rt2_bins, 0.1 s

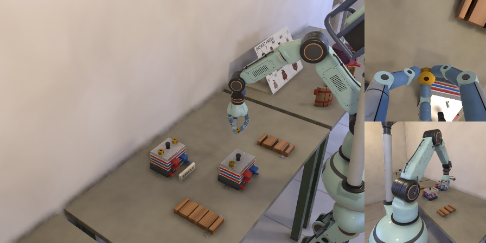R 482 168 147, -3 -2 -100, -98 20 2, 22, tips 0 -17 146, 17 10 146, -17 10 146. Base. Camera -301 1522 1269, 52 -63 -57, -78 -62 -2

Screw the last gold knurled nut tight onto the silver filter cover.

0 111 143 132 130 127 152 242 128 128 128 128 128 128 128 128 128 128 128 128
